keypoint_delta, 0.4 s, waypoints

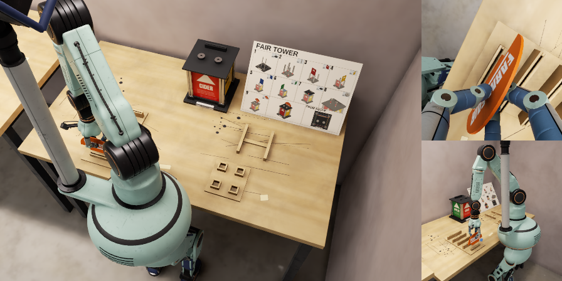R -452 1149 787, -7 100 -5, 33 7 94, 0, tips 0 -8 145, 5 4 144, -4 4 145. Base. Camera 1252, -2 82 57, 100 2 0

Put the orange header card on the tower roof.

R558429551485497458514503539t500530477i466479464m534479462 B500500500
